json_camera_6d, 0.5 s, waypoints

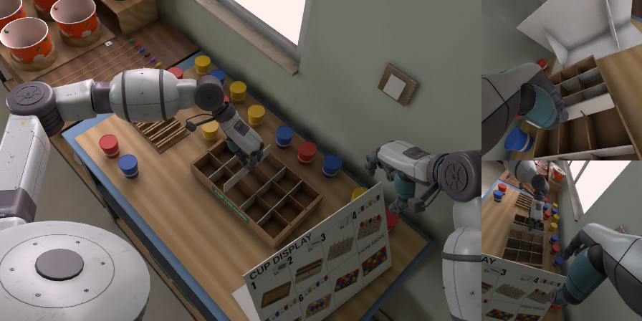R 304 58 900, -3 54 84, -37 -79 50, 48, tips 22 11 153, 22 104 155, 8 55 93. L 21 9 1261, 9 60 80, -85 -37 38, 0, tips 22 -50 153, 25 -67 155, 9 -56 79. Camera 1169, 2 -54 -84
{"right": {"position": [0.304, 0.058, 0.900], "rotation": [-0.929, 0.297, -0.220, -0.369, -0.786, 0.495], "gripper": 0.048, "thumb": [0.022, 0.011, 0.153], "index": [0.022, 0.104, 0.155], "middle": [0.008, 0.055, 0.093]}, "left": {"position": [0.021, 0.009, 1.261], "rotation": [-0.524, 0.709, -0.472, -0.847, -0.375, 0.377], "gripper": 0.000, "thumb": [0.022, -0.050, 0.153], "index": [0.025, -0.067, 0.155], "middle": [0.009, -0.056, 0.079]}}

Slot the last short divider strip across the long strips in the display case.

{"right": {"position": [0.304, 0.058, 0.900], "rotation": [-0.929, 0.297, -0.220, -0.369, -0.787, 0.495], "gripper": 0.048, "thumb": [0.022, 0.011, 0.154], "index": [0.022, 0.105, 0.155], "middle": [0.008, 0.055, 0.092]}, "left": {"position": [0.020, 0.031, 1.296], "rotation": [-0.525, 0.709, -0.470, -0.846, -0.376, 0.378], "gripper": 0.000, "thumb": [0.024, -0.063, 0.148], "index": [0.028, -0.054, 0.150], "middle": [0.009, -0.055, 0.080]}}
